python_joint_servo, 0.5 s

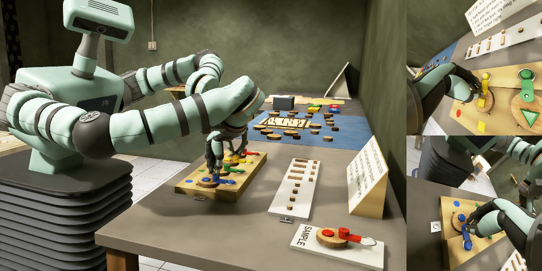R joints 96 43 -47 62 162 -135 -36, 599 -125 857, 0 0 -100, -67 74 0, 4, tips 13 31 104, 20 48 105, 5 48 105. L joints 125 37 -92 91 119 -121 165, 599 42 856, 0 0 -100, -71 -71 0, 4, tips 13 -31 104, 20 -48 105, 5 -48 105. Torso joints 91. Base. Camera 852 -848 1118, -36 91 -23, 93 37 1
right.servo_j([1.670, 0.748, -0.825, 1.080, 2.828, -2.349, -0.625])
right.gripper.move(0.004)
right.move_thumb(0.013, 0.031, 0.104)
right.move_index(0.020, 0.048, 0.105)
right.move_middle(0.005, 0.048, 0.105)
left.servo_j([2.190, 0.640, -1.609, 1.588, 2.075, -2.108, 2.879])
left.gripper.move(0.004)
left.move_thumb(0.013, -0.031, 0.104)
left.move_index(0.020, -0.048, 0.105)
left.move_middle(0.005, -0.048, 0.105)
torso.move(0.091)
base.move(0.000, 0.000, 0.000)

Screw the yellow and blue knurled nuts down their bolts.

right.servo_j([1.477, 0.922, -0.697, 1.468, 2.338, -1.751, -0.250])
right.move_thumb(0.012, 0.031, 0.104)
left.servo_j([1.944, 0.828, -1.339, 1.823, 1.632, -1.823, 2.141])
left.gripper.move(0.005)
left.move_index(0.021, -0.048, 0.105)
